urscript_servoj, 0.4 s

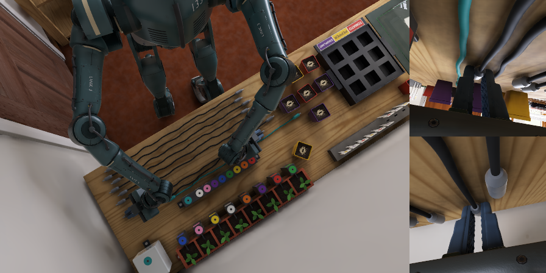R joints 87 24 -124 60 60 -84 -53, 601 -373 15, 17 -75 -64, 98 22 0, 10. L joints 89 2 -129 62 93 -103 -19, 486 185 15, -19 74 -65, -97 -25 0, 11. Torso joints 371. Base. Camera 563 -92 1040, -13 7 -99, 34 94 2
servoj([1.5209, 0.4156, -2.1723, 1.0541, 1.0502, -1.4584, -0.9307]) # right
rq_move(232) # right
servoj([1.5594, 0.0340, -2.2466, 1.0734, 1.6254, -1.8001, -0.3291]) # left
rq_move(230) # left
set_torso([0.371])
set_base([0.000, 0.000, 0.0000])

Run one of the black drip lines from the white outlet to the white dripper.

servoj([1.6135, 0.4730, -2.0370, 1.0674, 1.2118, -1.5275, -1.0300]) # right
rq_move(255) # right
servoj([1.6721, 0.1387, -2.1179, 1.1664, 1.6936, -1.7872, -0.2936]) # left
rq_move(255) # left
set_base([0.000, 0.000, 0.0001])
